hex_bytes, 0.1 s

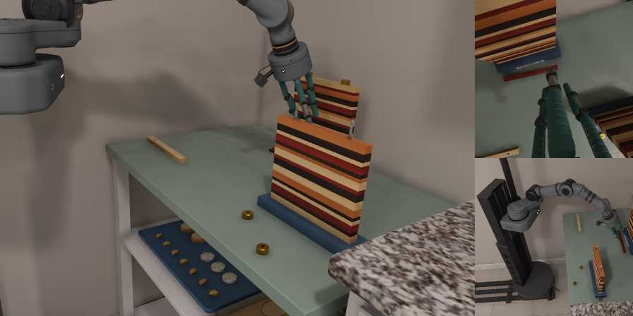R 203 270 1108, 39 89 24, 84 -23 -50, 43. Base. Camera 442, 2 34 94, 100 -5 0

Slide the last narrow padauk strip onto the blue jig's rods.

88B7698F27D786F7FCAAB800800800
